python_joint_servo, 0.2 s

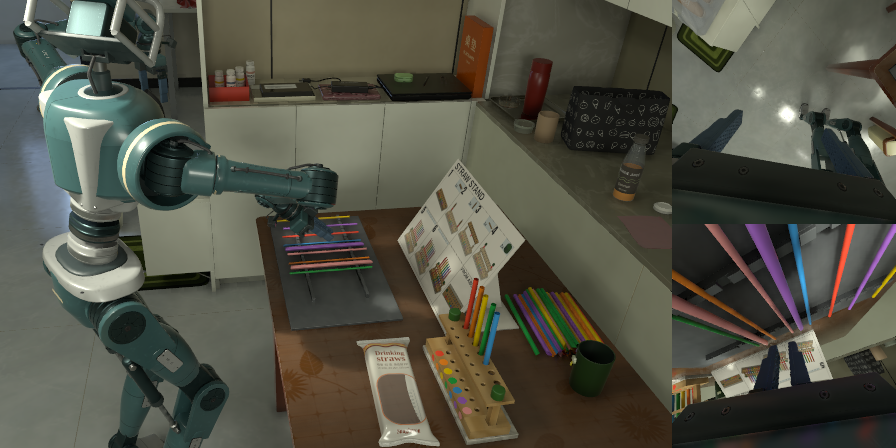R joints 77 28 -115 102 25 -88 -44, 516 -186 845, 65 -40 -64, 62 77 14, 14. L joints 1 103 9 110 106 -95 21, 353 441 1096, 0 0 -100, 0 -100 0, 110. Torso joints 423. Base. Camera -463 -1267 1766, 58 63 -52, 75 -66 4
right.servo_j([1.335, 0.494, -2.013, 1.777, 0.433, -1.535, -0.769])
right.gripper.move(0.014)
left.servo_j([0.024, 1.796, 0.158, 1.914, 1.844, -1.663, 0.371])
left.gripper.move(0.110)
torso.move(0.423)
base.move(0.000, 0.000, 0.000)

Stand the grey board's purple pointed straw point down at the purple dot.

right.servo_j([1.329, 0.393, -2.044, 1.687, 0.459, -1.508, -0.905])
